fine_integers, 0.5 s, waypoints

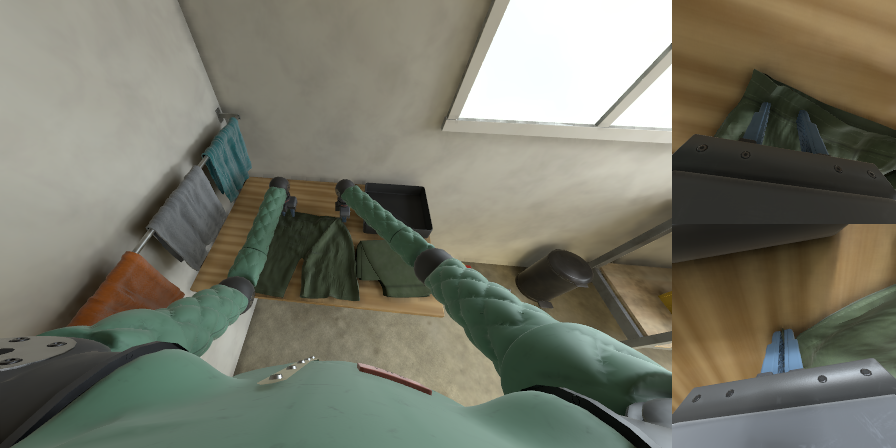R 863 39 796, 0 0 -100, -100 -9 0, 4. L 870 330 796, 9 0 -100, 0 -100 0, 38. Base. Head 6 52. Camera 141 10 1685, 61 6 -79, 10 -100 0
86274,3895,79597,23190,-21165,46,400,87015,32959,79614,31358,42,1404,3841,0,0,0,983,9016

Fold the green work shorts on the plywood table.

86367,3949,79785,23627,-20635,42,0,87007,32944,79502,31363,46,1424,4100,20,0,0,980,9016
